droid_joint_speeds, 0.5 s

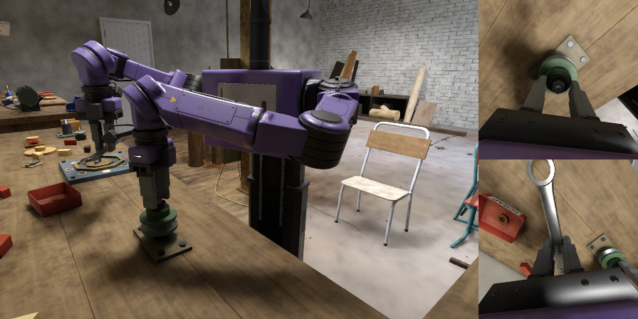R joints 129 59 63 116 -35 -108 51, 441 -234 181, 0 0 -100, -57 82 0, 19. L joints 81 15 105 90 -54 -128 -137, 482 -10 108, 0 0 -100, -96 -27 0, 40. Torso joints 753. Base. Camera 874 454 379, -80 -51 -30, -54 84 -1

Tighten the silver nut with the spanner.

[-0.14, -0.16, 0.10, -0.10, -0.03, 0.05, -0.32, 0.99, 0.18, 0.06, -0.01, 0.03, 0.23, -0.07, 0.27, 0.57, 0.000, 0.000, 0.000, 0.000]
